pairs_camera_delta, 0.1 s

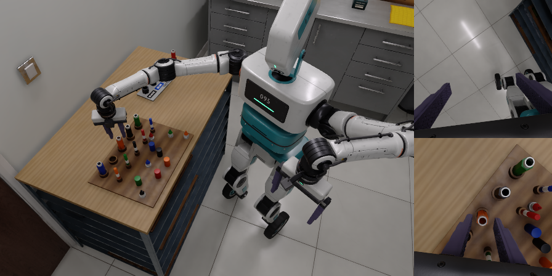R -396 -14 1310, -3 52 86, 99 -10 10, 42. L 260 199 899, -1 63 78, -67 -58 46, 128. Base. Camera 1129, 1 -63 -78

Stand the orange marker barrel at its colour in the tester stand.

R: position x=+0 y=+2 z=+3 rotation rx=-0.1 ry=-0.1 rz=+0.0 | L: position x=+0 y=+0 z=+0 | base forward=+0 left=+0 turn_left=+0.0
